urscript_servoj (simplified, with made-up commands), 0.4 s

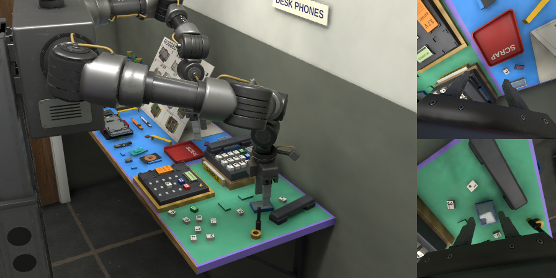R joints 78 19 -105 77 -69 -7 -29, 553 -180 42, 0 0 -100, -5 -100 0, 52. L joints 89 24 -113 113 -64 -17 146, 470 153 104, 13 -8 -99, 50 87 0, 74. Torso joints 808. Base. Camera 28 -1367 881, 26 85 -45, 96 -30 0
right: servoj([1.3677, 0.3403, -1.8289, 1.3485, -1.2109, -0.1164, -0.5084])
right: rq_move(135)
left: servoj([1.5529, 0.4250, -1.9711, 1.9667, -1.1111, -0.2945, 2.5423])
left: rq_move(84)
set_torso([0.808])
set_base([0.000, 0.000, 0.0000])

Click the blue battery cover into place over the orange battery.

right: servoj([1.3634, 0.3391, -1.8312, 1.3422, -1.2062, -0.1170, -0.5133])
left: servoj([1.5098, 0.5140, -1.9634, 1.7362, -1.0512, -0.3119, 2.6236])
set_torso([0.810])
set_base([0.000, 0.000, 0.0002])
